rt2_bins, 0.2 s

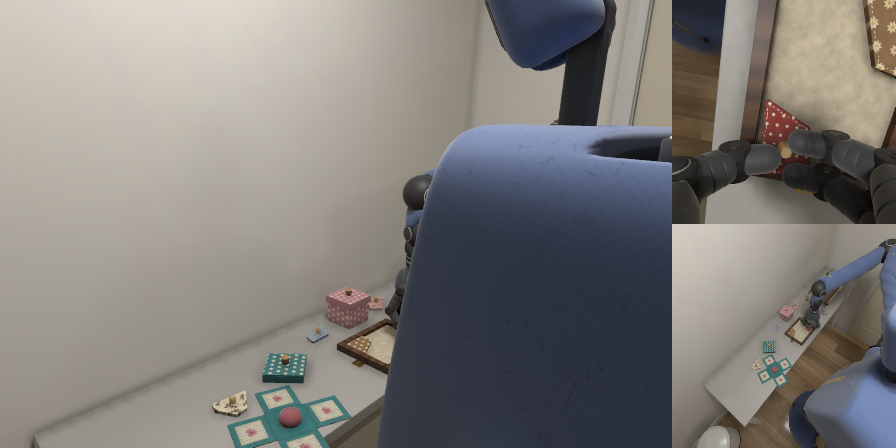R 549 -254 34, 0 0 -100, 93 37 0, 3, tips 0 -14 158, 15 13 160, -15 10 159. Base. Camera -231 486 578, 82 -52 -24, -53 -84 2

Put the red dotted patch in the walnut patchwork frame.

0 127 128 126 128 128 124 255 128 128 128 128 128 128 128 128 128 128 128 128
